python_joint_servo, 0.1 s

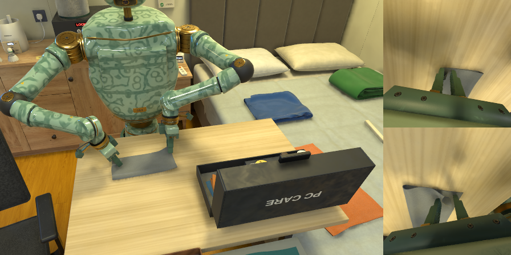R joints 75 43 -88 110 -119 82 -78, 404 -116 17, -17 31 -94, -88 -48 0, 30. L joints 96 32 -116 127 -145 79 -7, 382 100 23, 17 -9 -98, 98 5 17, 16. Torso joints 272. Base. Camera 1301 -11 811, -79 17 -59, 21 98 0
right.servo_j([1.307, 0.755, -1.541, 1.919, -2.083, 1.423, -1.362])
right.gripper.move(0.030)
left.servo_j([1.671, 0.563, -2.023, 2.209, -2.532, 1.385, -0.121])
left.gripper.move(0.016)
torso.move(0.272)
base.move(0.000, 0.000, 0.000)

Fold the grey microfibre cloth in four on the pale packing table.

right.servo_j([1.312, 0.757, -1.540, 1.926, -2.082, 1.427, -1.360])
left.servo_j([1.670, 0.561, -2.025, 2.221, -2.541, 1.392, -0.111])
